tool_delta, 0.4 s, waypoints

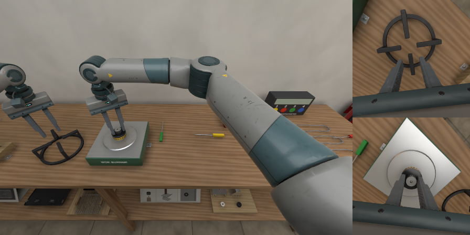R -248 438 435, 0 100 0, -84 0 -54, 31. L -548 457 443, 0 100 0, -71 0 -70, 42. Base. Head -15 40. Camera 544, 0 65 76, 100 0 0

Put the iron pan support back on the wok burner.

R500501500500500543491 L499500500500500499500 B500501500 E505500
